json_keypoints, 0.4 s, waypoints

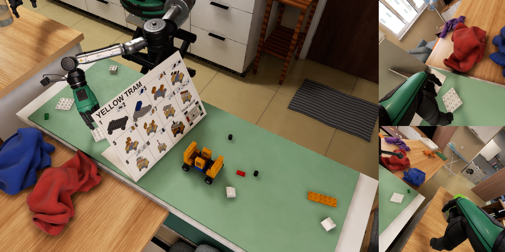R 499 -247 334, 0 0 -100, 100 2 0, 47, tips 15 4 124, 15 89 125, 6 43 74, -10 40 66, -21 39 59. L 670 188 99, -7 4 -100, -56 -83 0, 48, tips 14 -4 124, 15 -89 124, 6 -44 74, -10 -40 66, -22 -39 60. Base. Camera 1107 917 1017, -52 -33 -78, -54 84 0
{"right": {"points": [499.8, -246.9, 454.5, 466.0, -247.1, 334.5, 532.8, -245.9, 334.4], "thumb": [15.3, 4.4, 124.3], "index": [15.4, 89.4, 125.4], "middle": [6.2, 43.2, 73.8], "ring": [-10.3, 40.3, 66.1], "little": [-21.1, 39.3, 59.2]}, "left": {"points": [678.4, 182.7, 218.9, 651.5, 159.6, 99.4, 689.4, 215.5, 99.1], "thumb": [14.2, -3.9, 123.5], "index": [15.3, -89.3, 123.8], "middle": [6.2, -43.6, 74.5], "ring": [-9.8, -40.1, 66.2], "little": [-21.6, -39.2, 59.7]}, "base": [0.0, 0.0, 0.000]}

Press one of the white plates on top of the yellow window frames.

{"right": {"points": [499.9, -247.1, 454.7, 466.1, -247.2, 334.7, 533.0, -246.1, 334.6], "thumb": [15.5, 4.7, 124.4], "index": [14.7, 89.7, 125.3], "middle": [6.2, 43.3, 73.4], "ring": [-10.3, 40.3, 66.0], "little": [-20.7, 39.3, 59.4]}, "left": {"points": [674.3, 204.8, 165.6, 648.3, 179.9, 46.3, 679.7, 239.8, 46.1], "thumb": [14.2, -4.2, 123.5], "index": [15.3, -89.4, 123.8], "middle": [6.0, -43.6, 75.1], "ring": [-9.9, -40.1, 66.9], "little": [-21.4, -39.3, 59.8]}, "base": [0.0, 0.1, 0.000]}
